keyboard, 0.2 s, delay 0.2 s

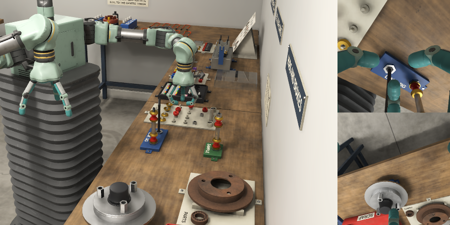R -356 493 1137, 0 100 0, 88 0 47, 142, tips 0 -82 147, 71 41 147, -71 41 147. L 77 646 1558, 0 100 0, 83 0 -55, 41, tips 0 29 132, 25 -14 133, -25 -14 132. Base. Camera 776, 1 40 91, 100 -3 0

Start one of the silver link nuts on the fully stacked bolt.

R> w1 L> d19 f34 w22 q1
